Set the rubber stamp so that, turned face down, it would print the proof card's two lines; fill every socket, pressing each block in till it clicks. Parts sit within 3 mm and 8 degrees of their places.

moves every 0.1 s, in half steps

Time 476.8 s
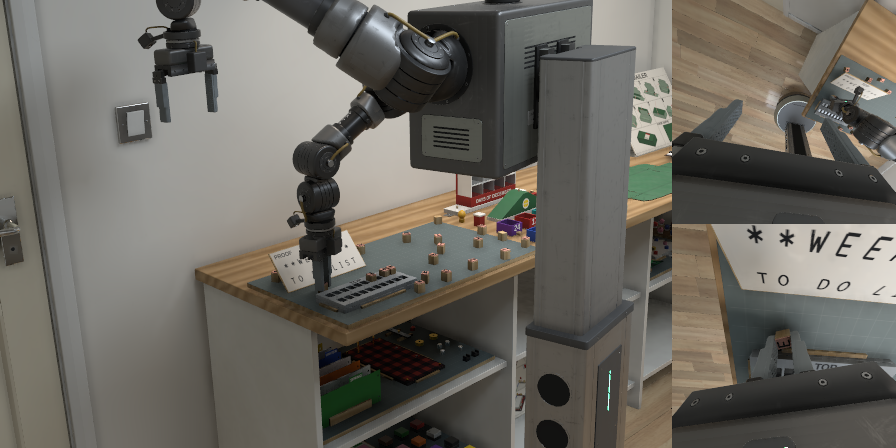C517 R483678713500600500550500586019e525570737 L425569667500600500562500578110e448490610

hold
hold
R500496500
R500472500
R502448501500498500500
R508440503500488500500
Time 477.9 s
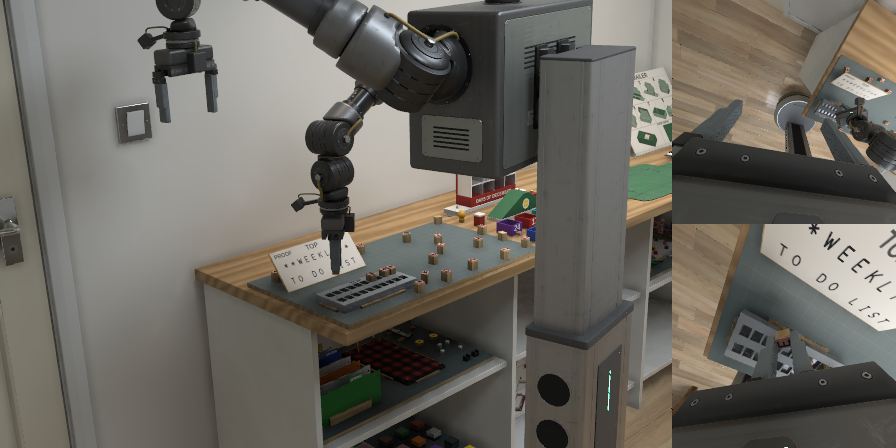C517 R491666714500600500510500600019e527558747 L425569667500600500562500578110e448490610

R570504507499398497500e528500541
R564504505499404497500e523500533
R549508502501426498500e521508526
R529506503500452500500e518514520
R514506500500476500500e512516511
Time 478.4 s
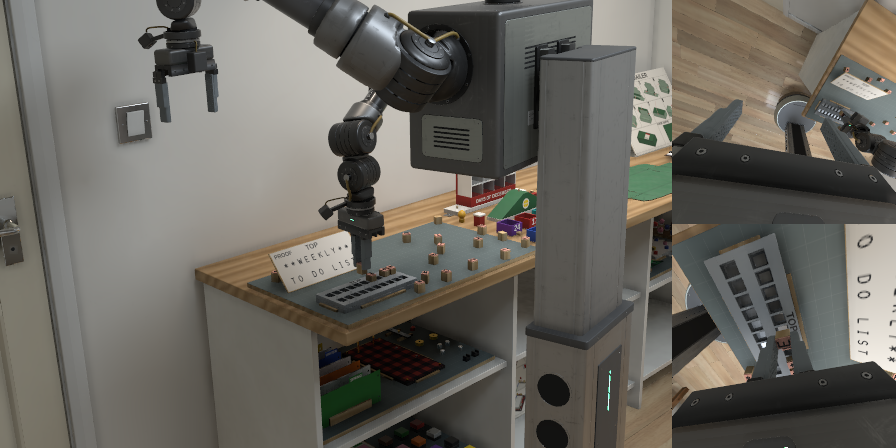C517 R506667715500600500437500577019e533559755 L425569667500600500562500578110e448490610

hold
hold
R500500500
hold
R500506500
R500520500
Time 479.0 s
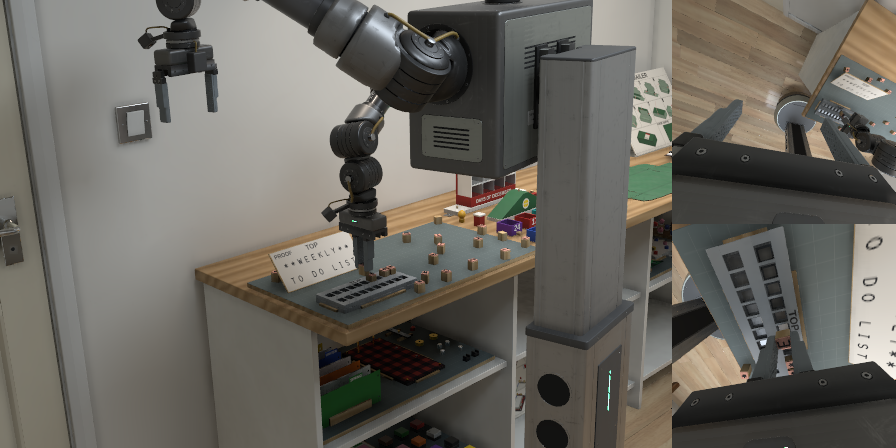C517 R507668715500600500433500575019e534560755 L425569667500600500562500578110e448490610

R501528498
R501528498
R500520500
R498516499
R498514499
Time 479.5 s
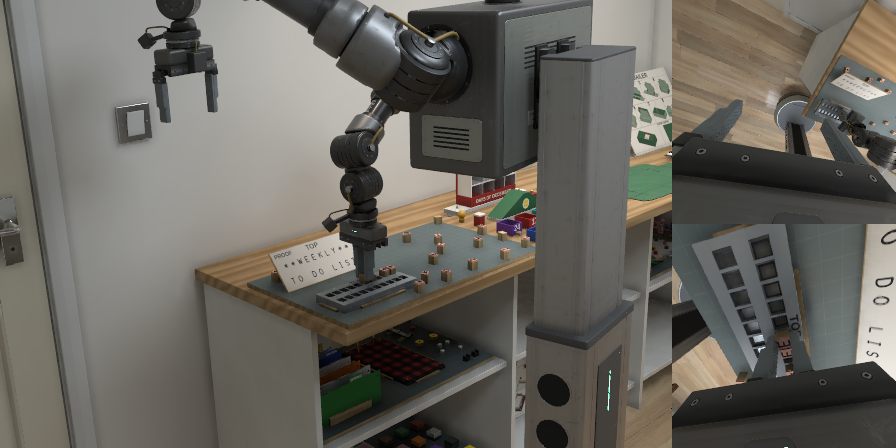C517 R507674715500600500434500575019e534565754 L425569667500600500562500578110e448490610

R500514500
R500514500
R500514500
R500518500
hold
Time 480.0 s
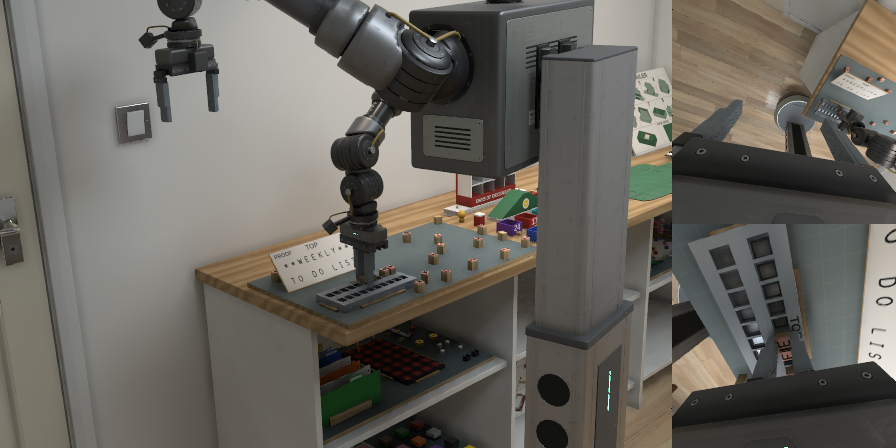C517 R507675715500600501434499575019e534566753 L425569667500600500562500578110e447490610

hold
hold
hold
R500508500500502500510
R500502500500502500511
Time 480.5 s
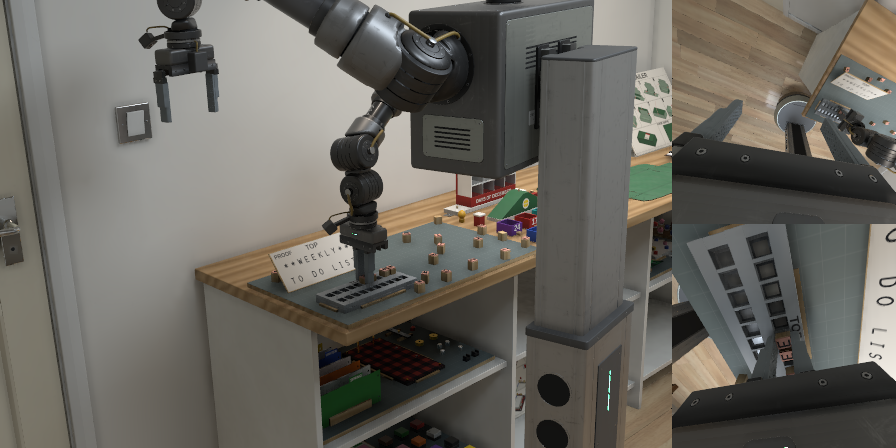C517 R507675715500600500434500575027e534566753 L425569667500600500562500578110e447490610

R500500500
R500494500
R500480500
R501468503
R500462514500512500500
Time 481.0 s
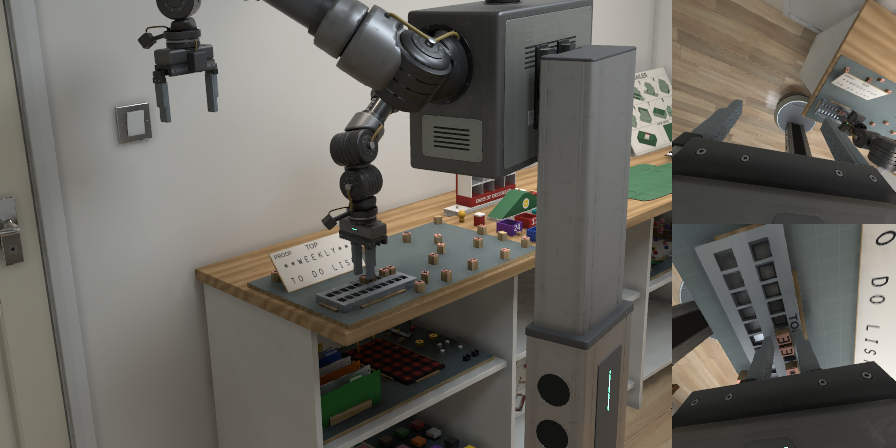C517 R507672715500600500434500575030e534564754 L425569667500600500562500578110e448490610

R501466534500528500500
R498470569500554500500
R497472603500578500500
R499472625500596500500
R499470628499600502500
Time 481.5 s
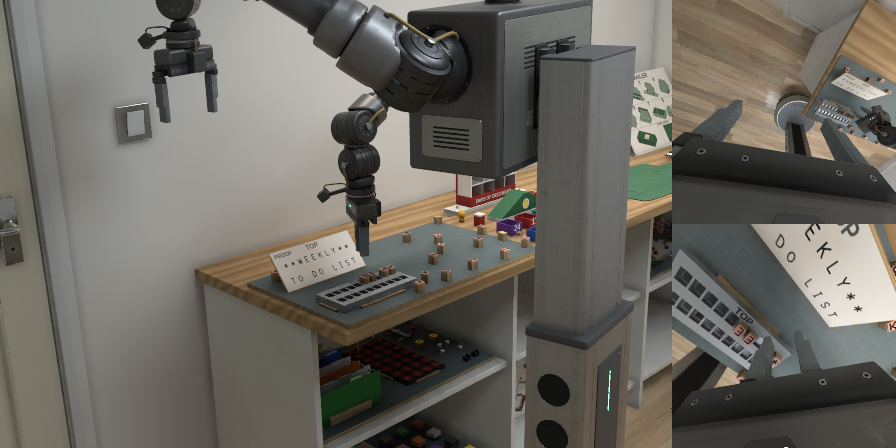C517 R506664737500600500486500599030e543559766 L425569667500600500562500578110e448490610

R497468631500602500500e562480555
R497470629500602500500e554482545
R498472627500602500500e544488535
R499482625500600500500
R499518611500588500500
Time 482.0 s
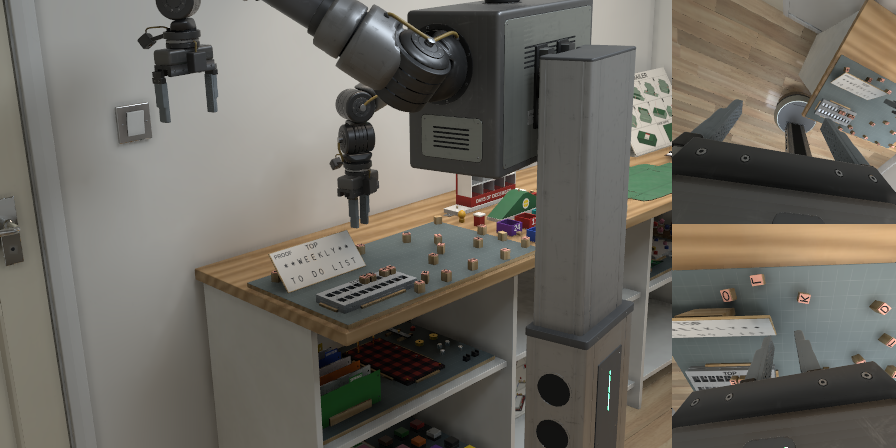C517 R506658768500600500566500575030e556556777 L425569667500600500562500578110e447490610

R500560588500570500500
R499572558502546501500
R497558532503526499500
R496532512502510501500
hold
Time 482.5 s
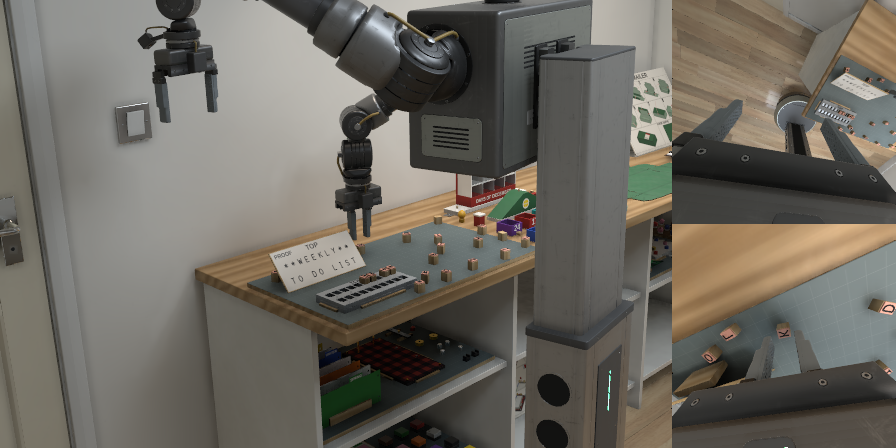C517 R506670779500600500586500552030e556566774 L425569667500600500562500578110e447490610

hold
hold
hold
R500516500500498500500
R499530502501496498500
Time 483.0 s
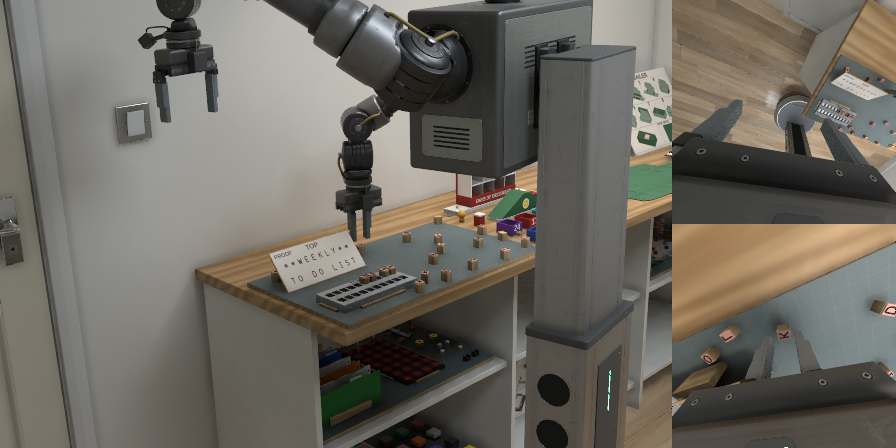C517 R506671779500600500585500552030e556567774 L425569667500600500562500578110e447490610

R500536500
R500528500
R500518500
R500510500499500502480
hold
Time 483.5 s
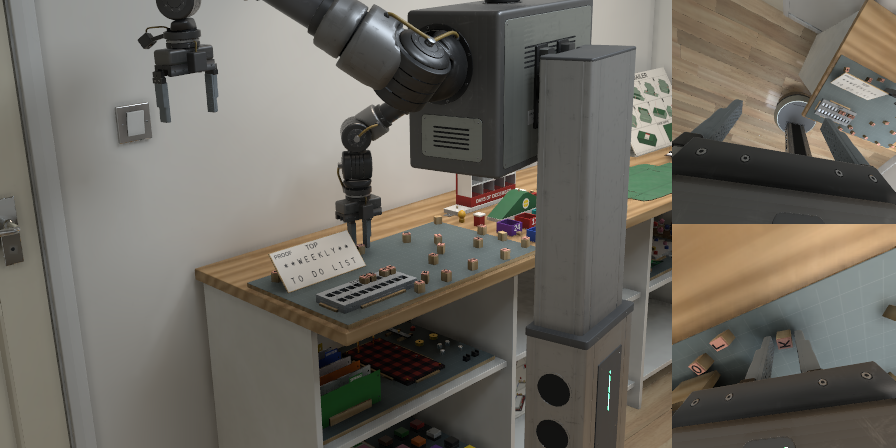C517 R505678779500600500585500553024e554571771 L425569667500600500562500578110e447490610

R502502501500500500500
R500500500
R500496500
R500472500
R501446498
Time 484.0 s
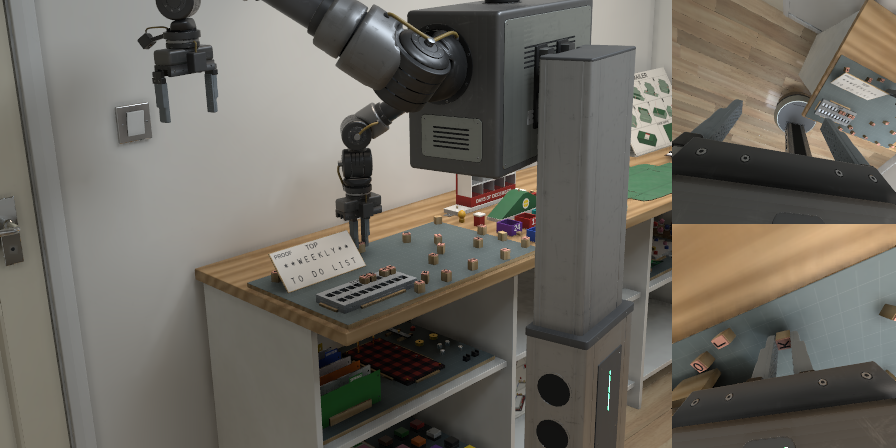C517 R505674779500600500585500553019e555571771 L425569667500600500562500578110e447490610

R500424490500494500500
R501422477500484500500
R498422450500464500500
R497434423498444499500
R495466395498422499500e472462491
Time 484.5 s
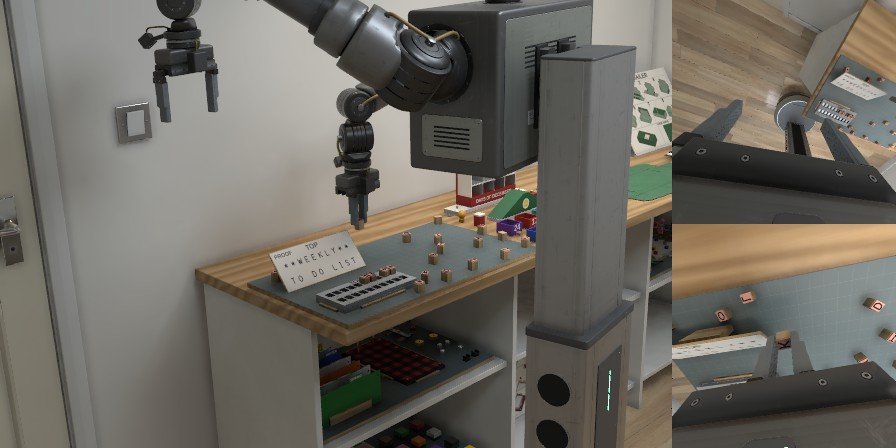C517 R505657768500600500567500575019e557558777 L425569667500600500562500578110e447490610

R494496375498408499500
R495518363500400500500
R494524365500402500500
R495526366500402500500
R495526366498402499500
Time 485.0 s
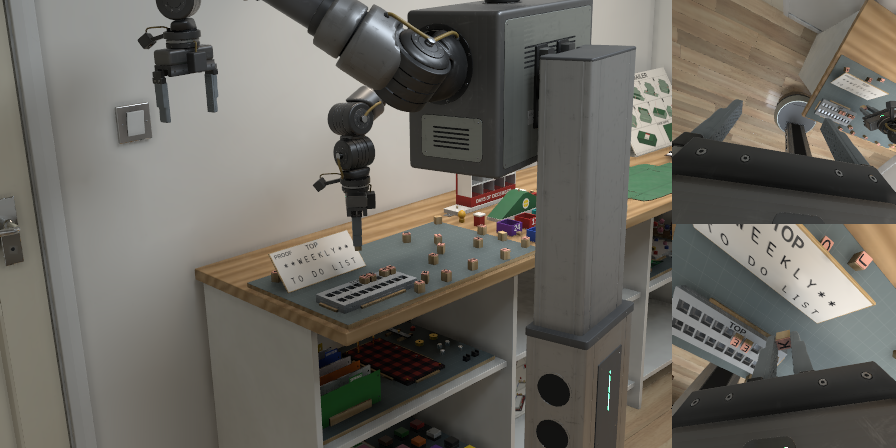C517 R503661736500600500489500599019e545557768 L425569667500600500562500578110e447490610

R496528368500402500500
R497530374500408500500
R498524404500430500500
R498518440500456500500
R499510473500478500500
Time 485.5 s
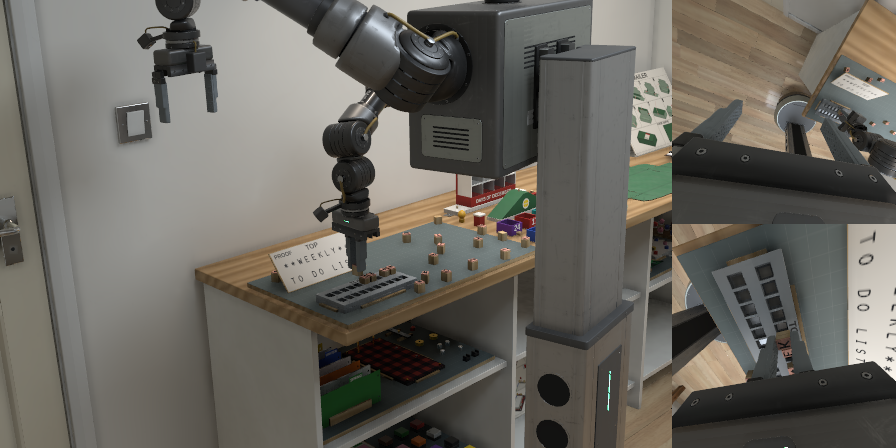C517 R503667713500600501436500577019e531561752 L425569667500600500562500578110e447490610

R501506491
hold
hold
hold
R500512500
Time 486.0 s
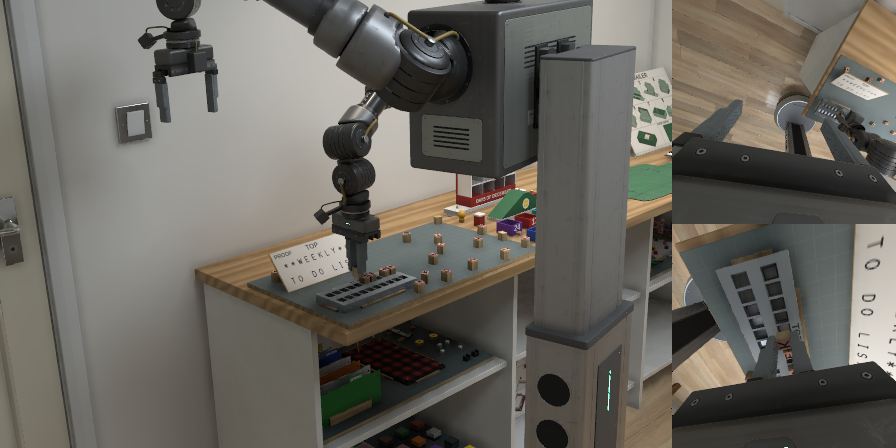C517 R503668711500600501434500575019e531561751 L425569667500600500562500578110e447490610

R500524500
R502530501
R499524502
R498518499
R497514498
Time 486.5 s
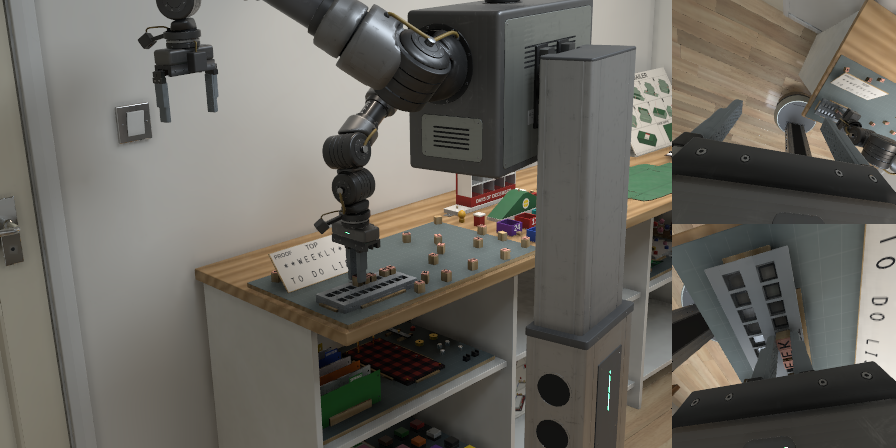C517 R502673712500600501434500575019e531565750 L425569667500600500562500578110e447490610

R498516499e497506493
R500520500
R502516501
R502516501
hold
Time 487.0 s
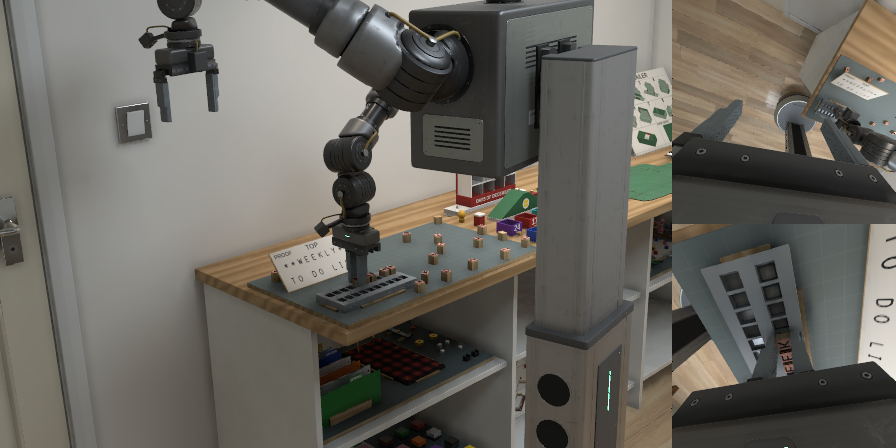C517 R502675711500600501434499575019e531566749 L425569667500600500562500578110e447490610

hold
hold
hold
hold
R500508500498502499510
R500502500498502499511
